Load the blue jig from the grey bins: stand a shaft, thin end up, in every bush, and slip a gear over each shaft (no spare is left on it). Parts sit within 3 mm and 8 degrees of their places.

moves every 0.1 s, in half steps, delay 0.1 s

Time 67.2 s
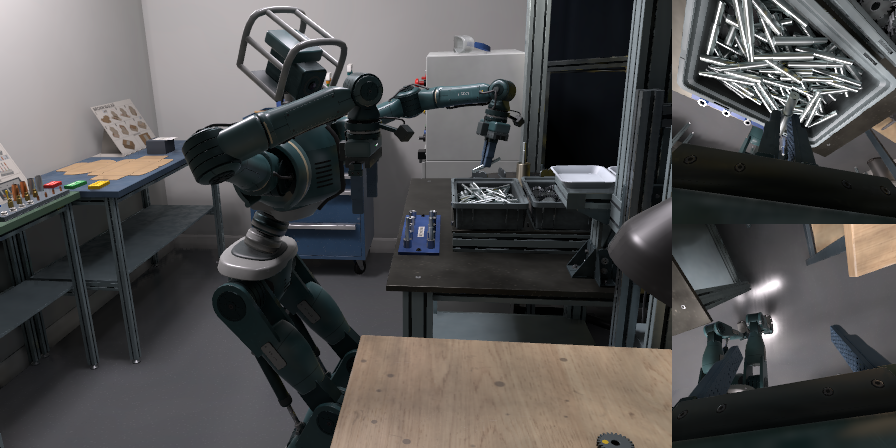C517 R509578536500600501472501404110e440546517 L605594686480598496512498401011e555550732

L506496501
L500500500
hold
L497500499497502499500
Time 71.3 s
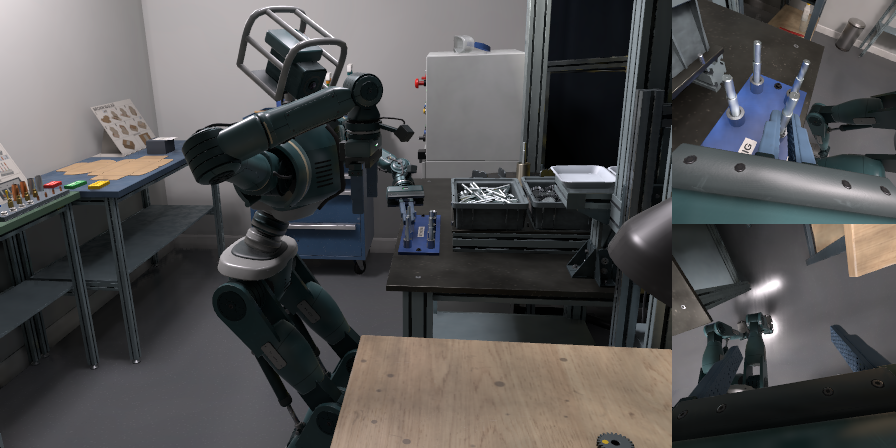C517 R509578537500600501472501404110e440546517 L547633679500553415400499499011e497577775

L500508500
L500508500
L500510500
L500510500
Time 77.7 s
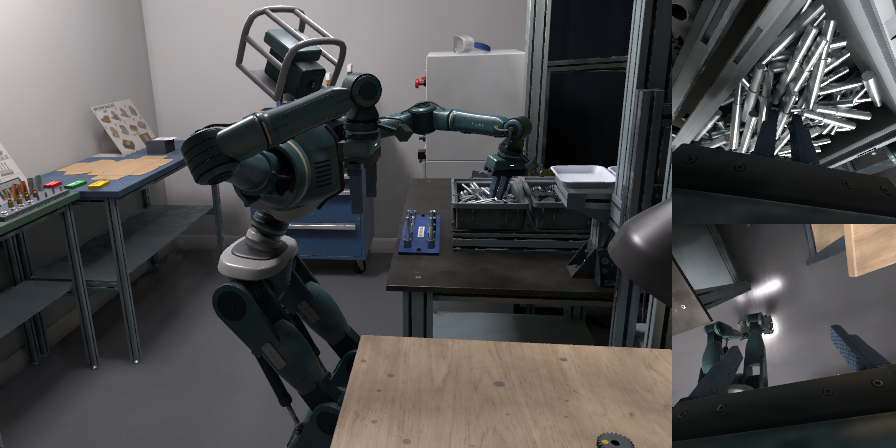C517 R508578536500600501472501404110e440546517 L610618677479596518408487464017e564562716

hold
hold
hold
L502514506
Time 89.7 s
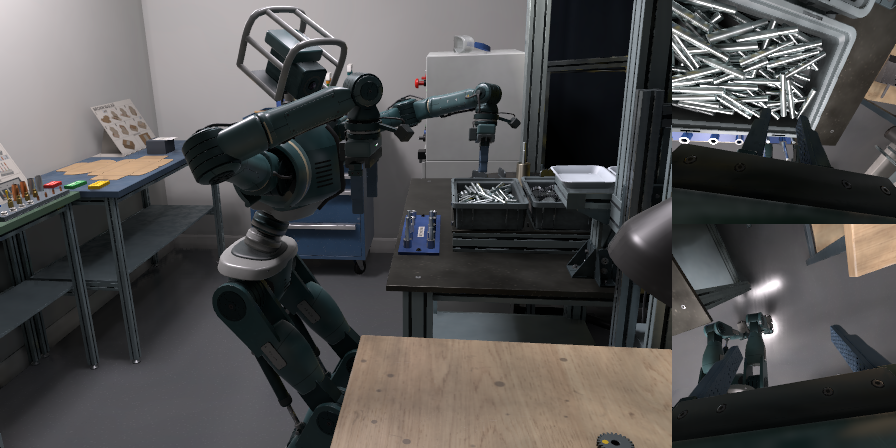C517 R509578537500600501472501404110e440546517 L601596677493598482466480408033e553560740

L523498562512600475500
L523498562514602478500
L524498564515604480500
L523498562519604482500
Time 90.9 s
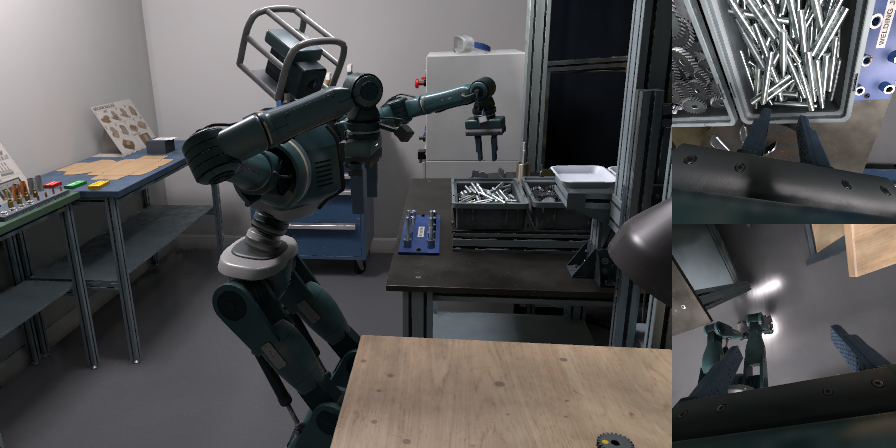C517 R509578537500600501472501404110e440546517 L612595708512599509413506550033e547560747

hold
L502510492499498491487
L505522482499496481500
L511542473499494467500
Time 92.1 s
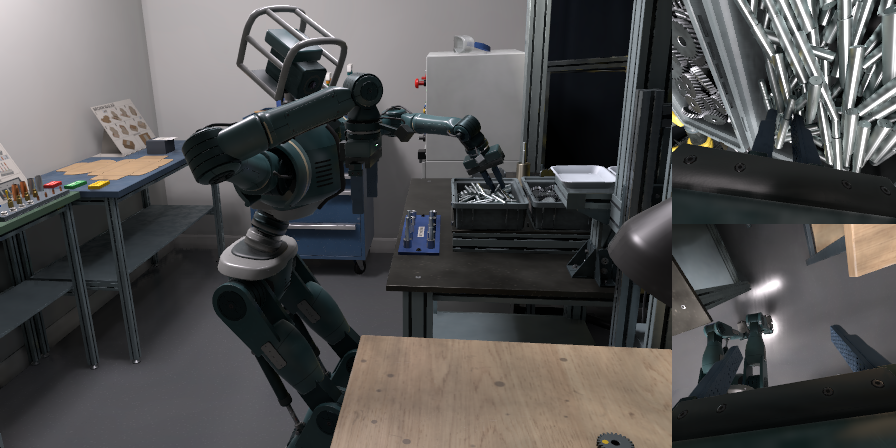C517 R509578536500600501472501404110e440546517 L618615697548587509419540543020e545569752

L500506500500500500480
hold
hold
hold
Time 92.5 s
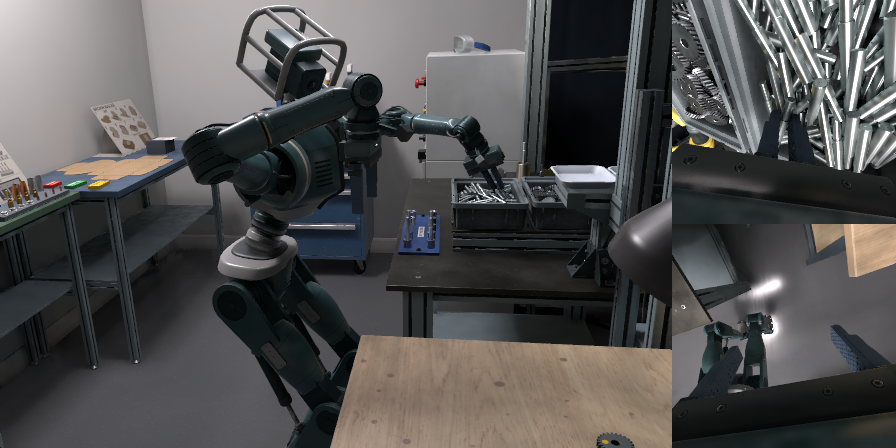C517 R508578536500600501472501404110e440546517 L619615697549587508420541543012e545569752

L499504503
L499496503
L498482501501500504500
L492454498500498507500
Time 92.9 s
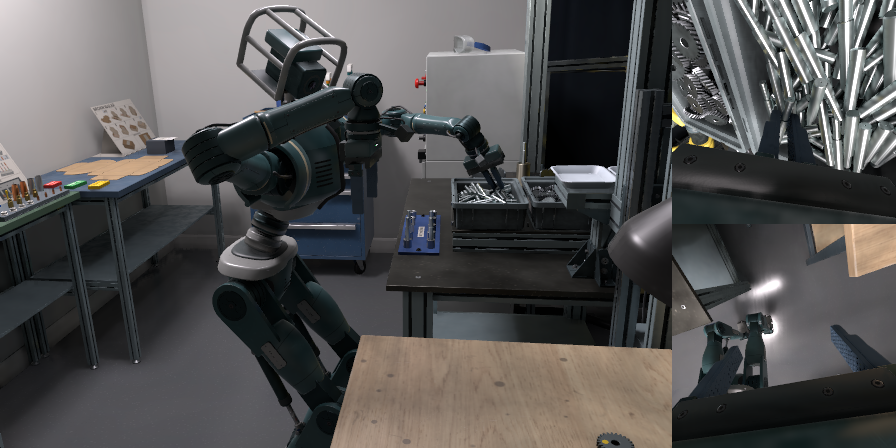C517 R509578536500600501472501404110e440546517 L618615697548587508419541543011e545569752

L483430492500494514500
L463420481501488526500e524458467
L447420471503484537500
L432430464504482541500
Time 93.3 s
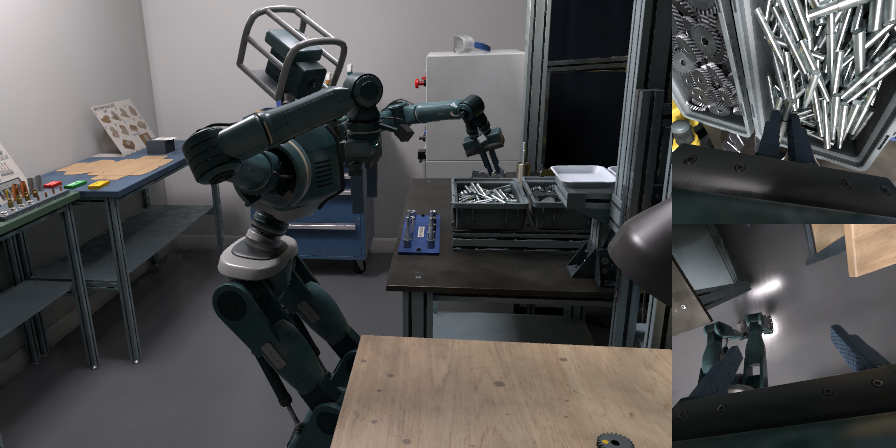C517 R509578537500600501472501404110e440546517 L613601695535593511412528538011e547563748

L425444461505482543500e525458452
L437462468504486534500e514458464
L455478477503490522500e504464478
L478490488
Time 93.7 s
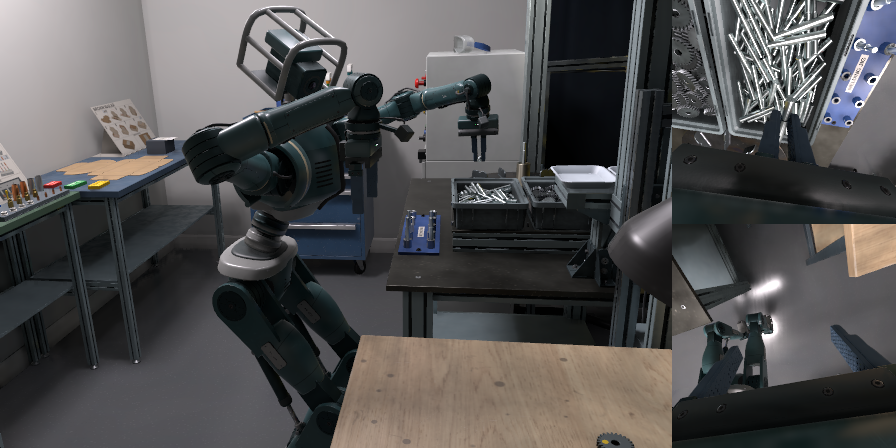C517 R509578536500600501472501404110e440546517 L599590687508598516404503528011e552554739

L493496497501498504500
hold
hold
L487500502489498498500e486498522
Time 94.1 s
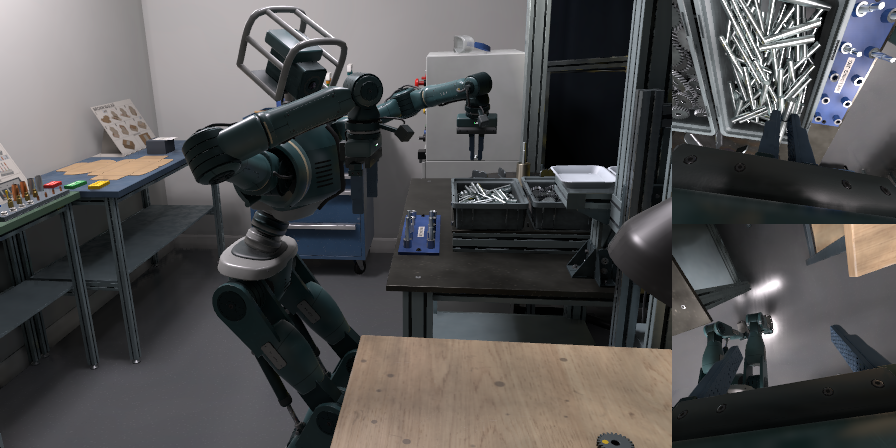C517 R509578537500600501472501404110e440546517 L598589687504599517403500526011e553552737

L471502507475494495500e464500553
L450504515456486491500e437522589
L435508518439482493500
L426516519429480495500
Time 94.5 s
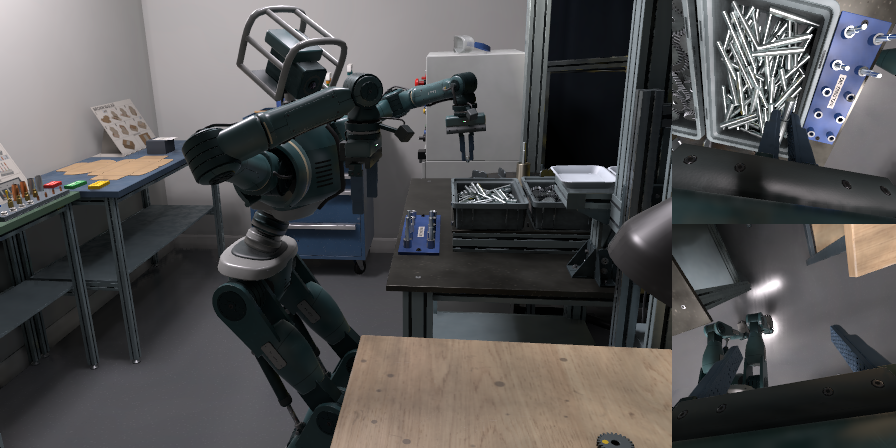C517 R509578536500600501472501404110e440546517 L590590688509599494402510518011e545553748

L426526519426478497500
L431538515422480499500
L438548513422482502500
L451560509422486507500
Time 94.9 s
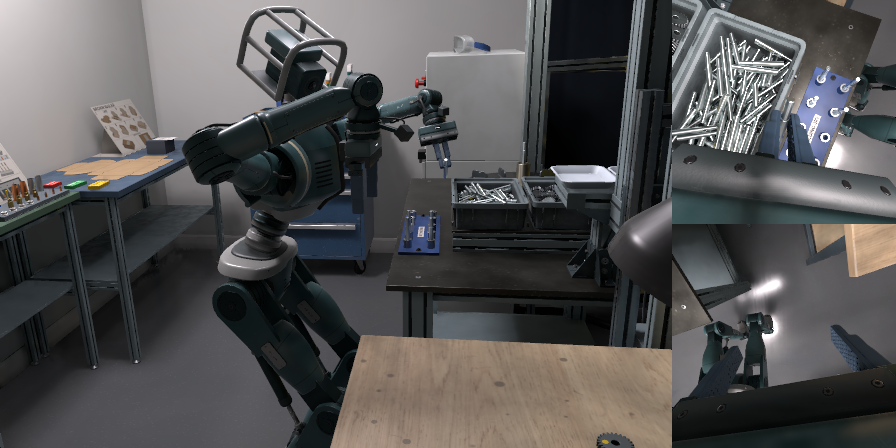C517 R509578537500600501472501404110e440546517 L573598692516578439401515493011e509573773

L463566506423488508500
L476572504431490508500e420532506
L485576503441490509500
L492574503460494505500
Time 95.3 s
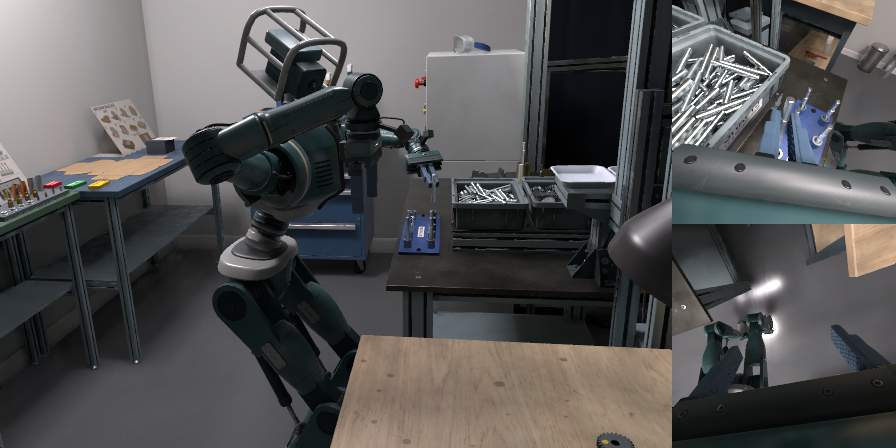C517 R509578537500600501472501404110e440546517 L567613693518539410402501481011e491580775

L495566503481498503500
L497546502494500502500e514496500
L498526501e513488501
L499512498e506494501
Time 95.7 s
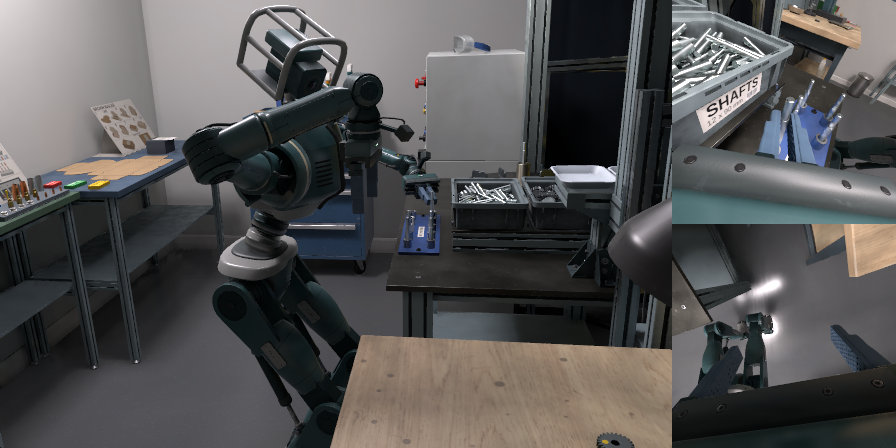C517 R509578537500600501472501404110e440546517 L567623694519531407402498479011e492580775

Le504500499
hold
hold
L500500500
L500504500499500498500
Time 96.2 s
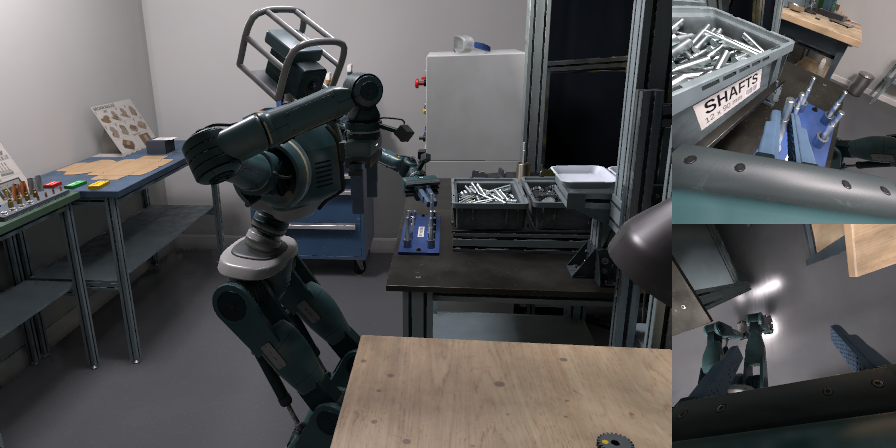C517 R509578537500600501472501404110e440546517 L567624693519531407402498480011e493580775

L501508497498500497500
L501508497498500497500
L500508500
L500508500
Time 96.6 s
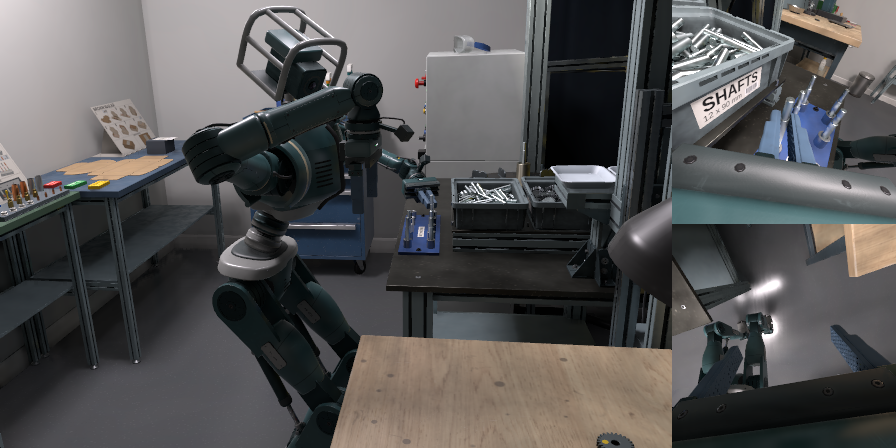C517 R509578537500600501472501404110e440546517 L567625693519530406402500480011e494580775

L500506500
L500506500
L500508500
L500508500
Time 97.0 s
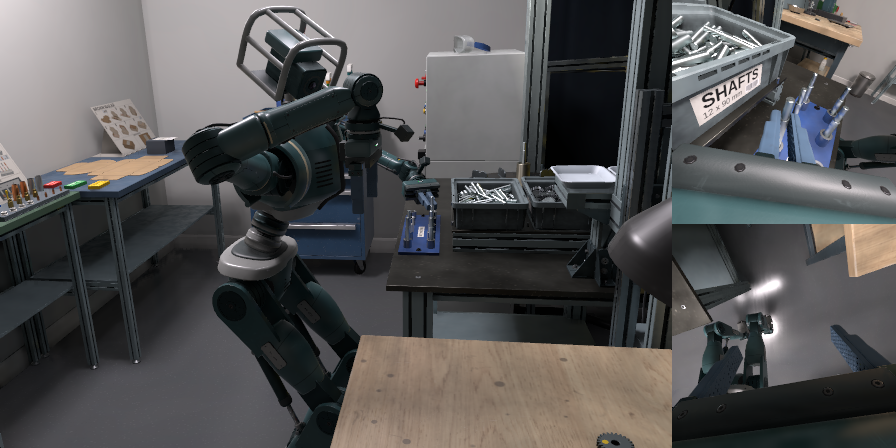C517 R509578537500600501472501404110e440546517 L567627693519530407402500480011e494580775

L500508500
L500508500
L500508500
L500510500
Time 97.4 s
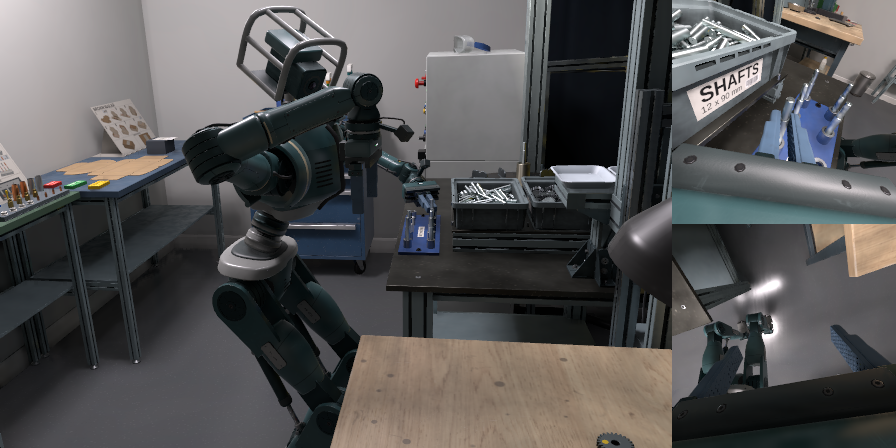C517 R509578537500600501472501404110e440546517 L567628693519530406402500480011e495580775

L500510500
L500508500
L500508500
L500510500
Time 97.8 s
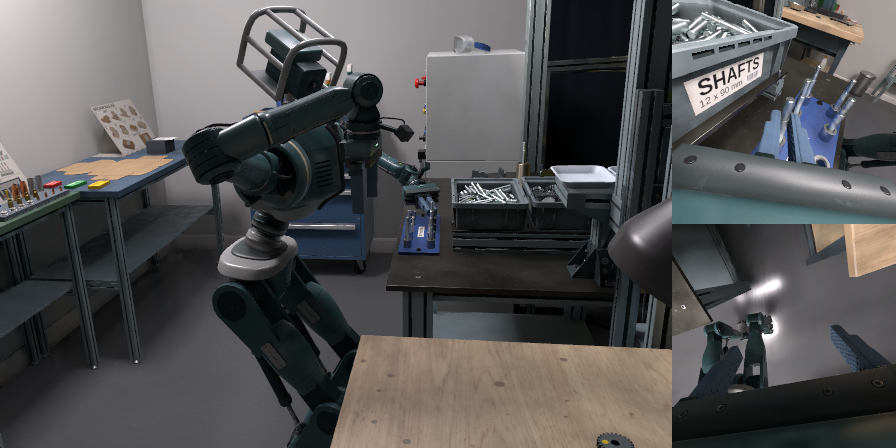C517 R509578537500600501472501404110e440546517 L567631693519530406402500480011e497580775

L500510500
L500506500
hold
hold
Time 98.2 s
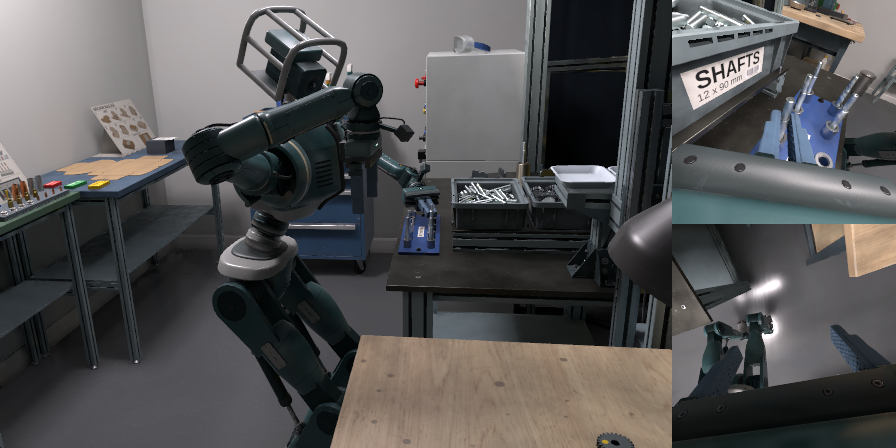C517 R509578536500600501472501404110e440546517 L567632693519530406402500480011e497580775

L500502500500500500521
hold
hold
hold
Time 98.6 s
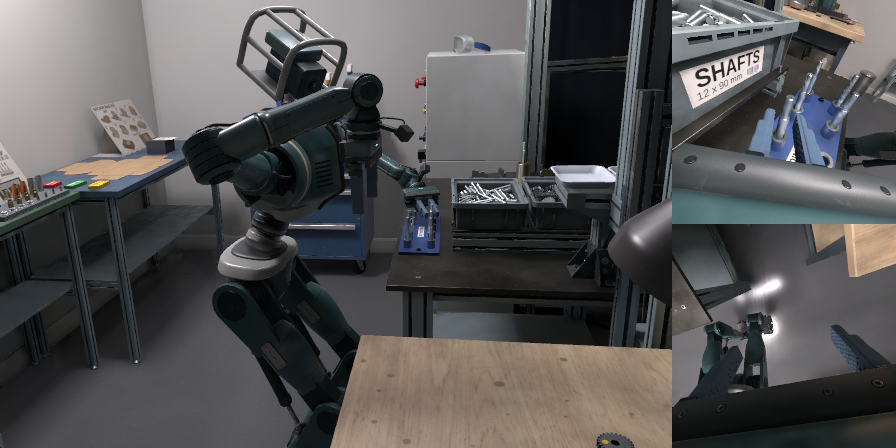C517 R509578537500600501472501404110e440546517 L567632693519530406402500480029e497580775

hold
hold
L500496500
L500482500
L500464500e489488502
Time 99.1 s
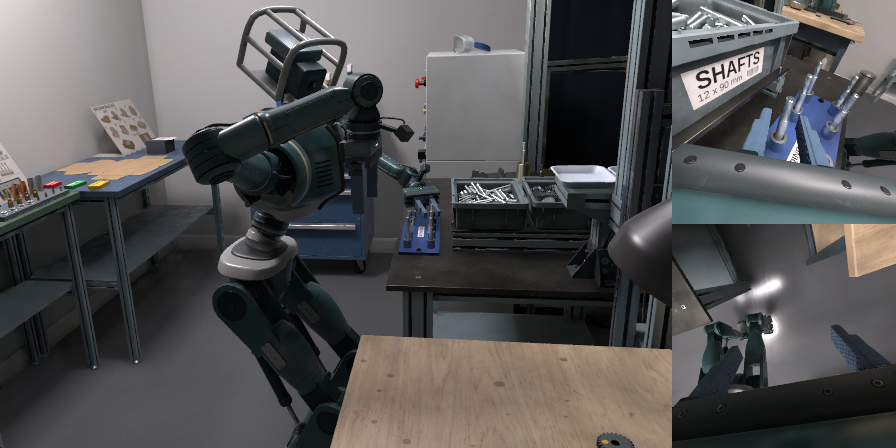C517 R509578537500600501472501404110e440546517 L567632693519530406402500480032e497580775

L502438499e485480503
L502418496e478482503
L505408497
L508404494
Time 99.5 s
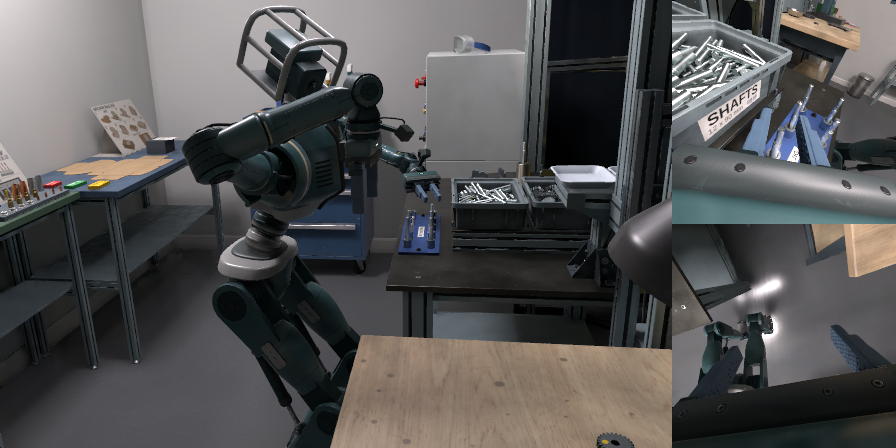C517 R509578536500600501472501404110e440546517 L567617693519530406402500480032e493577775

L513406491499500503500
L520412484501500509500
L529428478507496522500
L538448474516490538500
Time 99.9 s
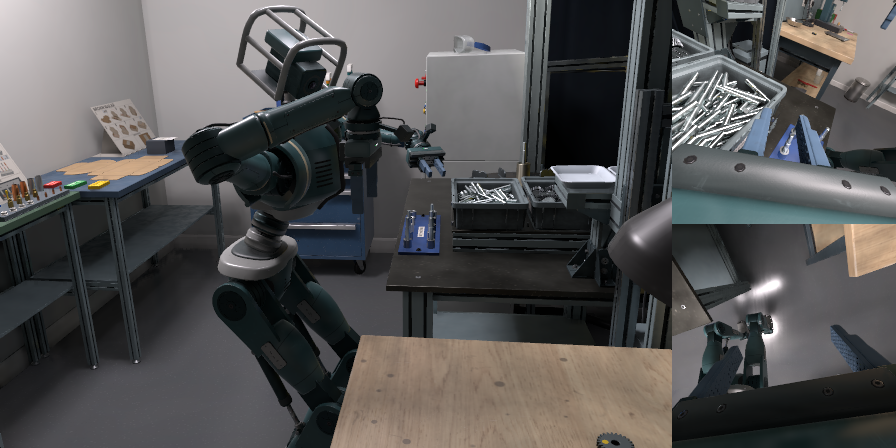C517 R509578537500600501472501404110e440546517 L571598690518532407402495479032e493575776

L544472473525482555500
L546490469530476566500
L550500466535470570500
L553506467539464568500
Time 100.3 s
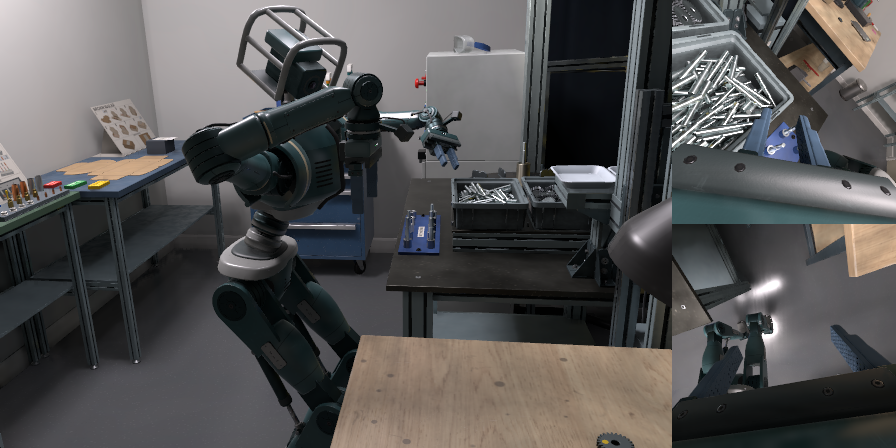C517 R509578537500600501472501404110e440546517 L580593684512556418415463463032e509571773

L553508467542456566500
L553510467543452563500
L554510469545448556500
L552510470546446551500e593462413
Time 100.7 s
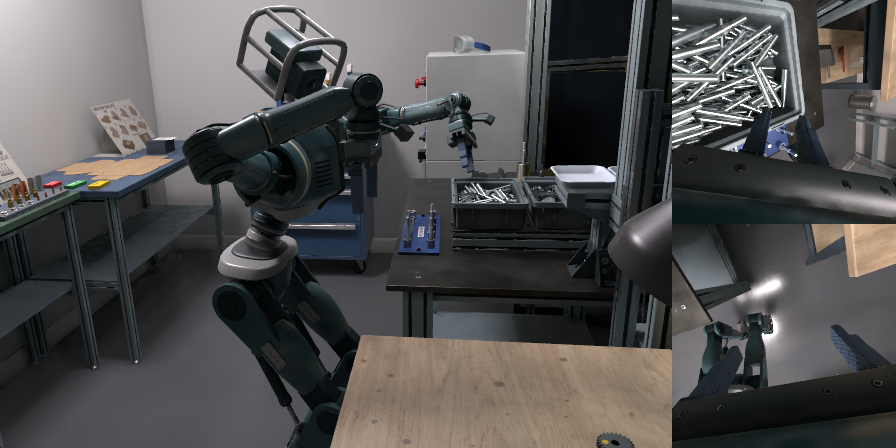C517 R509578537500600501472501404110e440546517 L591595677501581441455448428032e534569761

L550510471546444544500e582454406
L545508474543448536500e567458406
L533506480536460524500e547464423
L521504488524474515500e526476449
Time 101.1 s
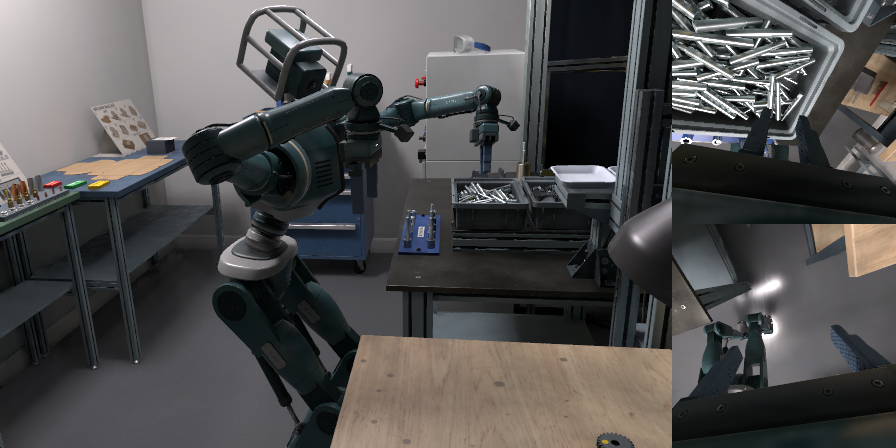C517 R509578536500600501472501404110e440546517 L602597671491595469501469405032e552560741

L509502496512486507500e512488475
hold
hold
L501502502497502499486
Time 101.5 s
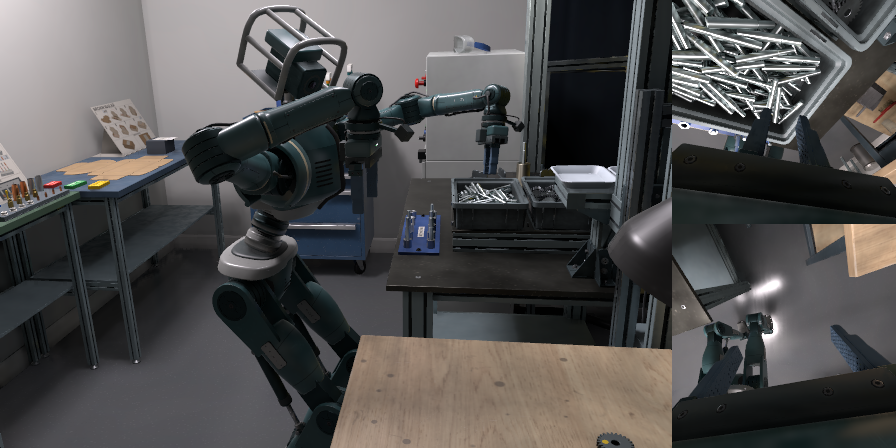C517 R509578537500600501472501404110e440546517 L603597670489596476511477403032e556557734

L503508508492506503500
L505520514486508507500
L510540518475514512500
L511556517465518516500
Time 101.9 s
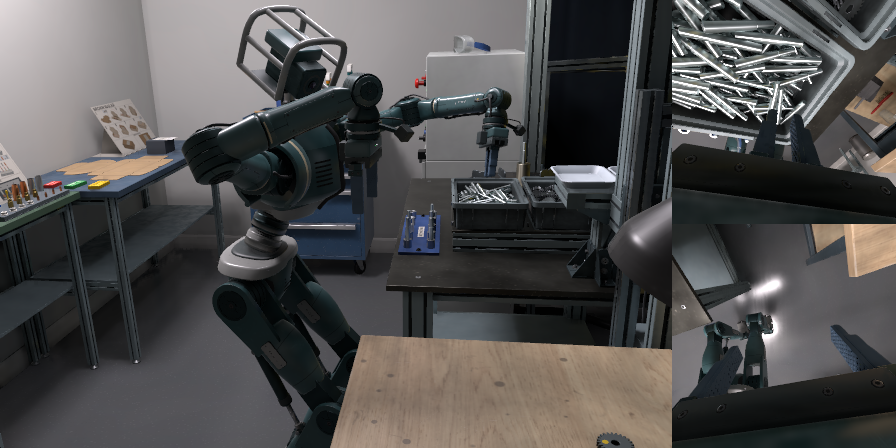C517 R509578536500600501472501404110e440546517 L604600672484594469508470405018e555559736

L508564504464518515500
L504562492469514511500
L503552483483510507500
L502540482492504503500
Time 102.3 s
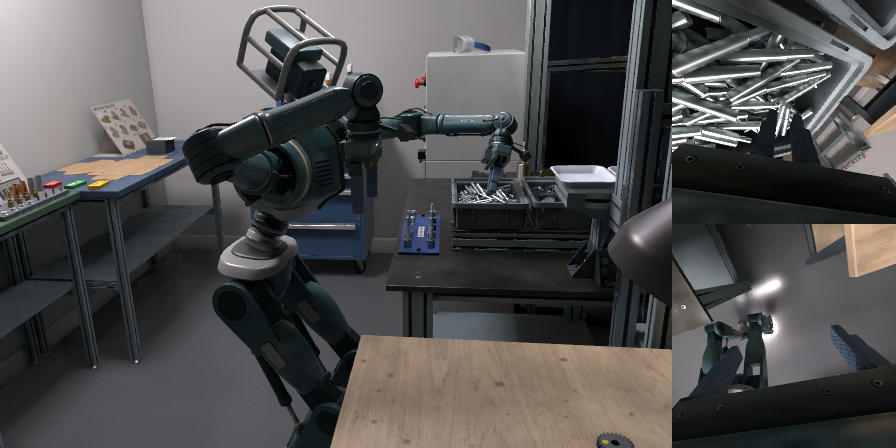C517 R509578537500600501472501404110e440546517 L606613672470582451501449414018e556569736

L500524486
L500514493
hold
L499506498500500500482
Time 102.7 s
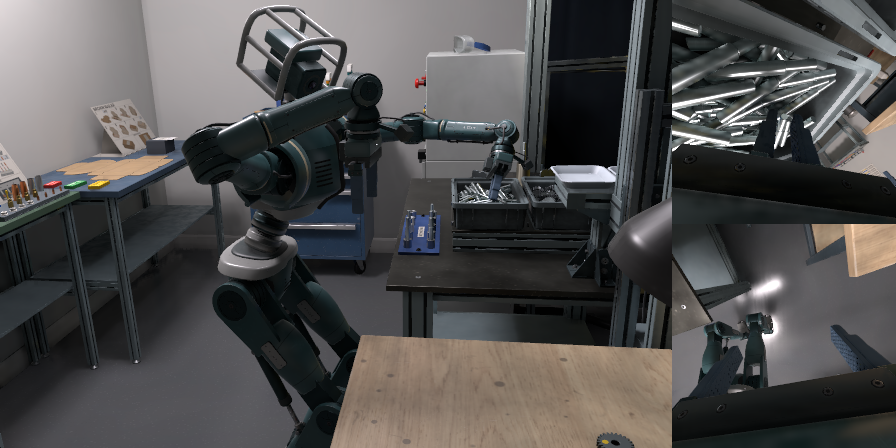C517 R508578537500600501472501404110e440546517 L606617670469581450500447415018e557572734

L500506500
hold
hold
L500502500
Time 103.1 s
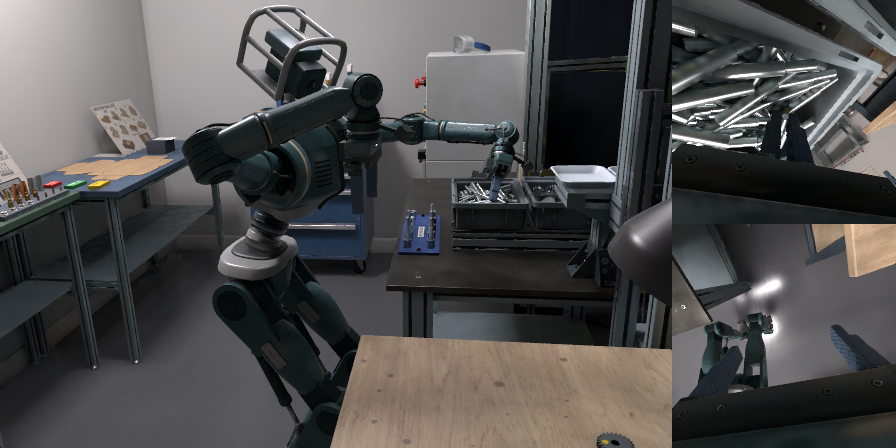C517 R509578537500600501472501404110e440546517 L606618669469581449500447415008e557573734

L500494500
L501484502503500501500
L501464502508502497500
L501448504517504493500
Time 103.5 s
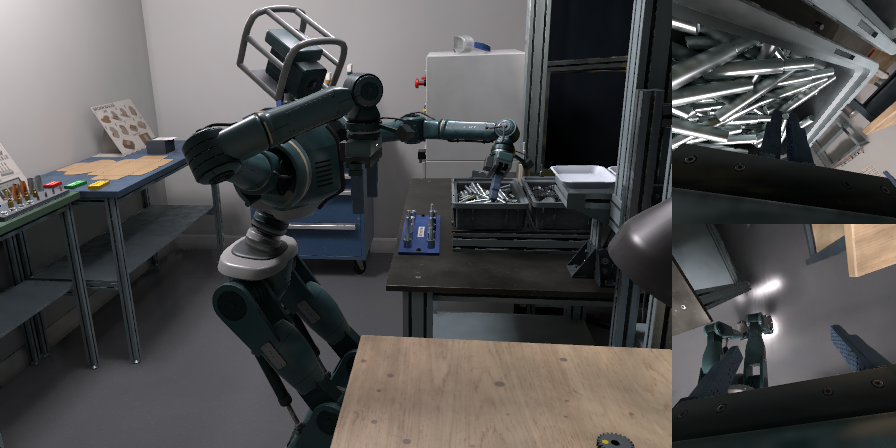C517 R509578537500600501472501404110e440546517 L606616670469581451500448414008e557572734

L500436507531508489500
L502428511544510487500
L503426512552510484500
L503432512554510483500
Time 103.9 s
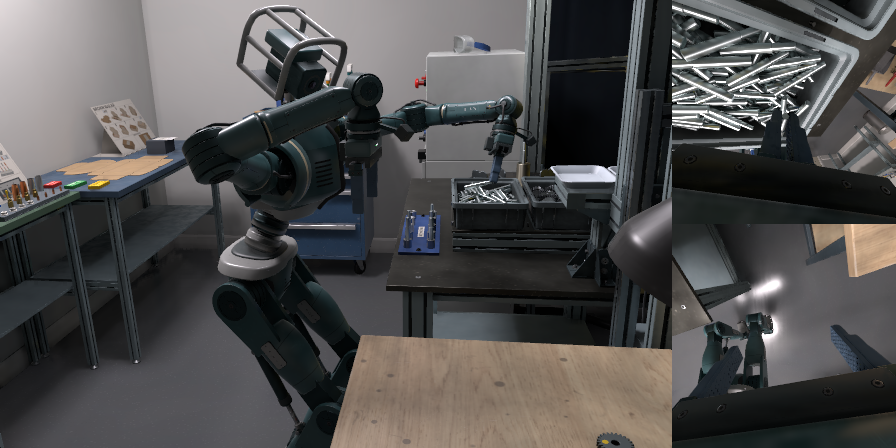C517 R509578537500600501472501404110e440546517 L606602671475593475491472405008e559563730

L502448511542510486500
L503466508528506491500
L502484506e500480486
L499494503504502499500e498488494
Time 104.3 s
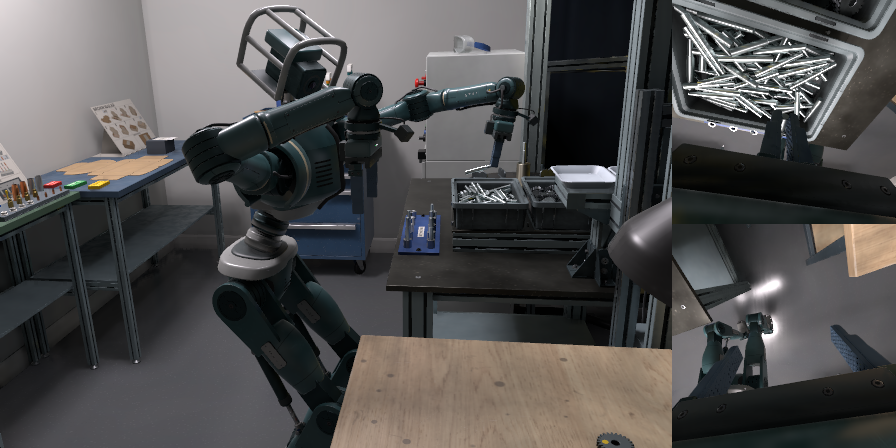C517 R509578536500600501472501404110e440546517 L607592673483599502484499401008e560552721

hold
hold
hold
hold
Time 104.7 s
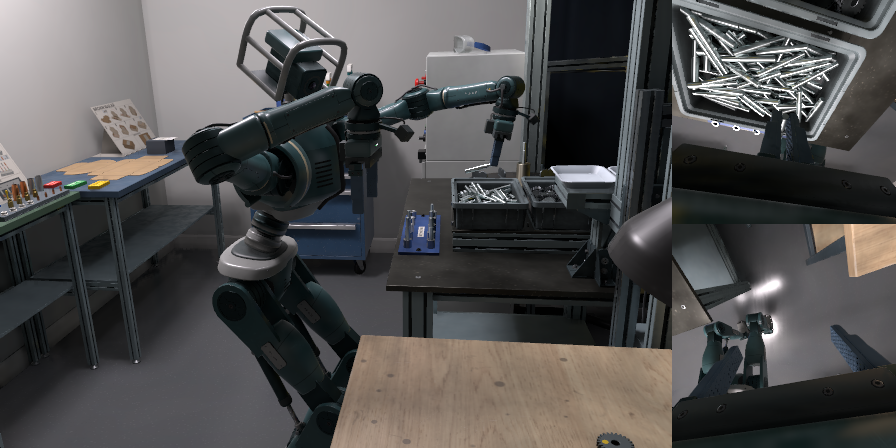C517 R509578536500600501472501404110e440546517 L607591674483598503483500401008e560551720

L483500504490510500500
L462500511481522496500
L434500523468540492500
L411500529456554489500
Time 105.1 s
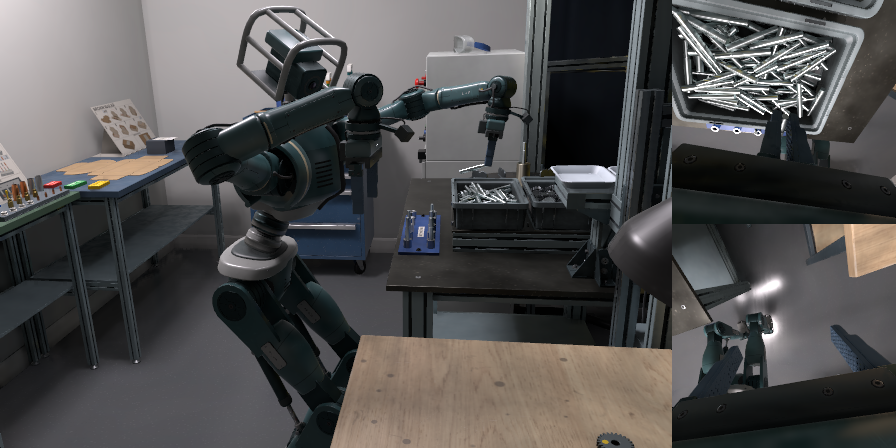C517 R509578536500600501472501404110e440546517 L602592675485599495472491404008e558552727

L397504533447564483500
L391506535446566476500
L389512536448566470500
L393520534449564464500
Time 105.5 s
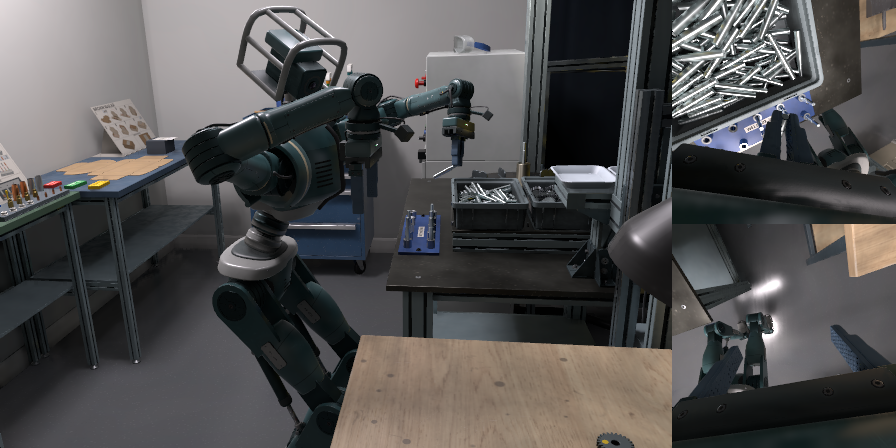C517 R509578537500600501472501404110e440546517 L580593682491593465430469435008e541562754

L397534533449560457500
L403546532451556453500
Re500500500 L419562526459550453500e340532542
L436576519465540459500e369526521
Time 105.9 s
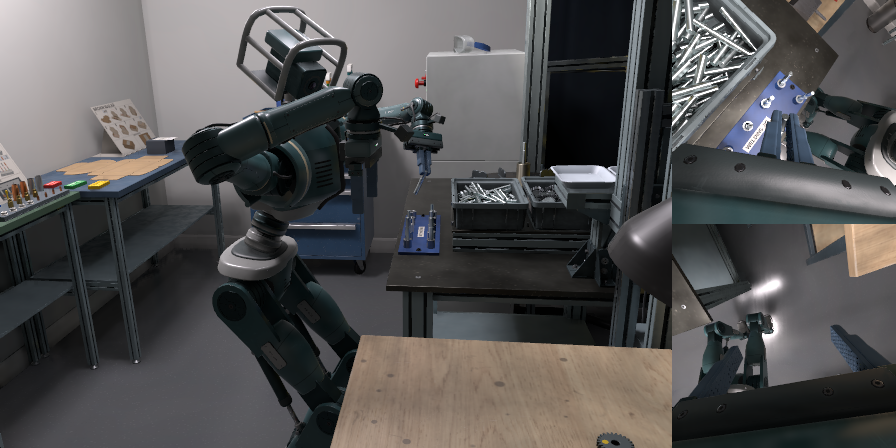C517 R508578537500600501472501404110e440546517 L556603690498575434402486486008e501573775

L460580512475526471500e415514507
L477574508489514483500e453508502
L491552504e484504501
L497530502e498496501
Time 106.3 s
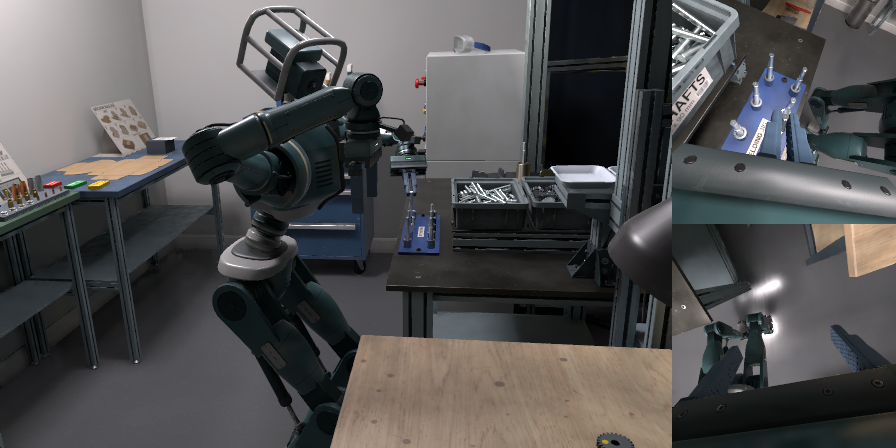C517 R509578537500600501472501404110e440546517 L550617691500567425400499499008e489575776

L501512502500500500500e498498501
Le500502500
L500498500
hold
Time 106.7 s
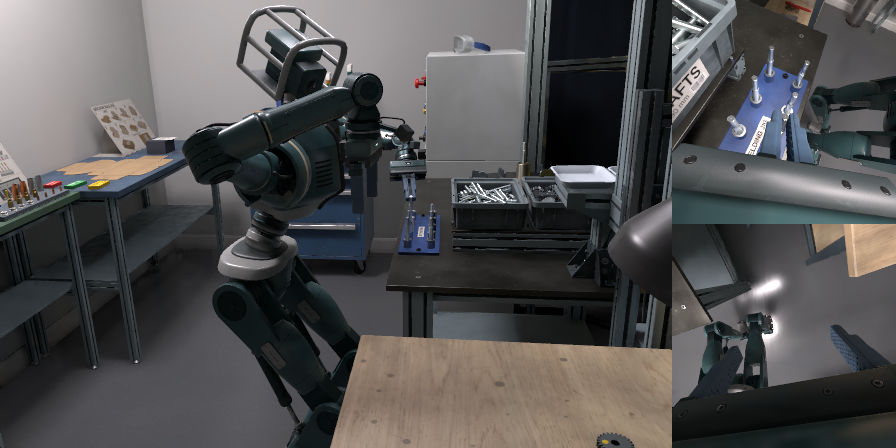C517 R509578537500600501472501404110e440546517 L551619692500567425400499499008e489575776

L500500500
L501502502494500499500
L501506502488500501500
L499508503488500501500
L498508501493500500500
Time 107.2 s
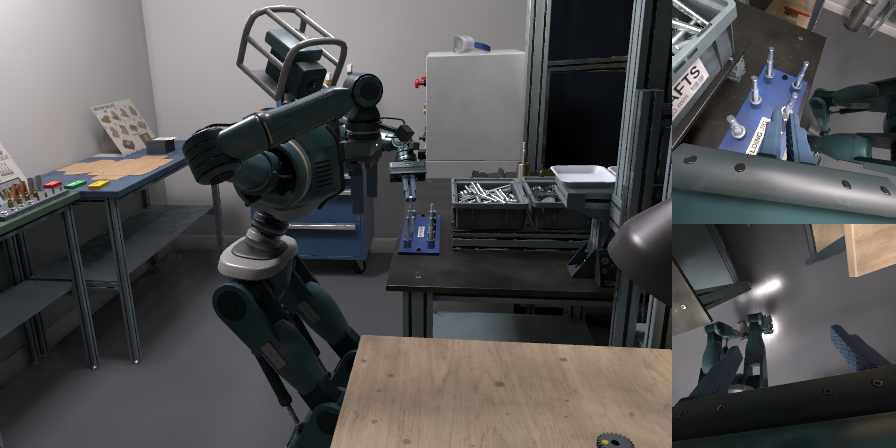C517 R509578537500600501472501404110e440546517 L550620692500563423400499499008e488575776

L500506500
L500506500
L500506500
L500500500
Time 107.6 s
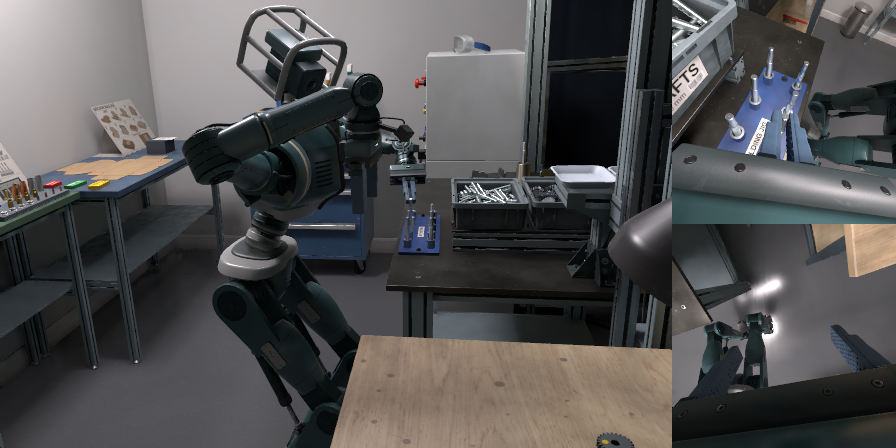C517 R509578536500600501472501404110e440546517 L550621692500561421400499499008e488575776

hold
hold
hold
hold
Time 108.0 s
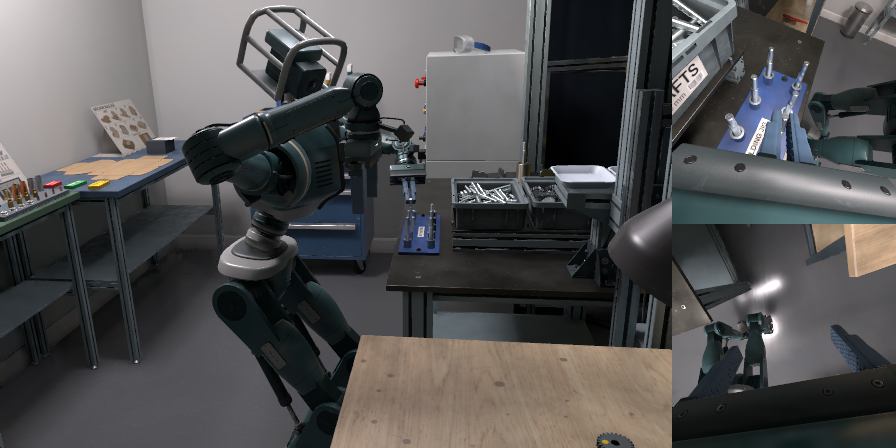C517 R509578537500600501472501404110e440546517 L550621692500561421400499499008e488575776

hold
L499500496
L500502493
L499502491497500499500
L499500491493500500500
L499500498486500500500
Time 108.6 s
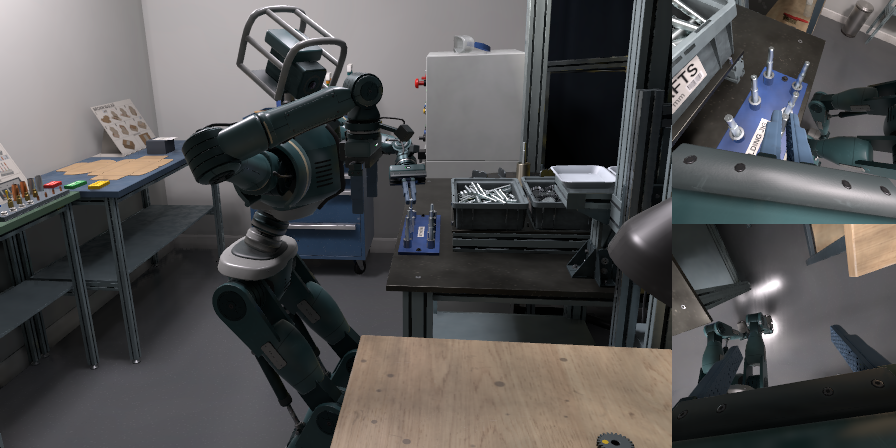C517 R509578537500600501472501404110e440546517 L550621691500561421400500499009e488575776

L500498507478500500500
L500498510476500500500
L500498510476500500500
L500500510478500500500
